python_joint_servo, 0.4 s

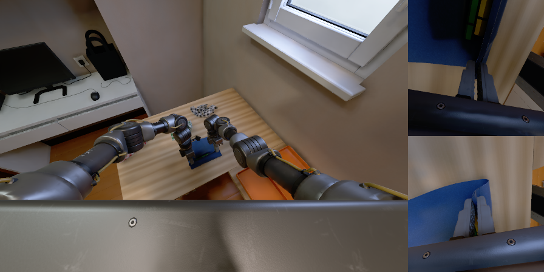R joints 41 -13 -17 26 -24 -90 108, 507 -81 42, -33 -17 -93, -82 -42 37, 7. L joints 54 7 -88 54 -72 -6 69, 426 76 42, -33 -17 -93, -82 -43 37, 6. Torso joints 928. Base. Head 0 58. Camera 119 0 830, 53 0 -85, 0 -100 0
right.servo_j([0.719, -0.221, -0.304, 0.446, -0.417, -1.574, 1.877])
right.gripper.move(0.007)
left.servo_j([0.934, 0.129, -1.543, 0.940, -1.261, -0.104, 1.212])
left.gripper.move(0.006)
torso.move(0.928)
base.move(0.000, 0.000, 0.000)
head.move(0.000, 1.014)

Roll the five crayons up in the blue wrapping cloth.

right.servo_j([0.820, -0.271, -0.316, 0.214, -0.227, -1.447, 1.713])
right.gripper.move(0.033)
left.servo_j([0.943, 0.113, -1.554, 0.879, -1.255, -0.078, 1.174])
left.gripper.move(0.030)
base.move(0.000, 0.000, -0.001)
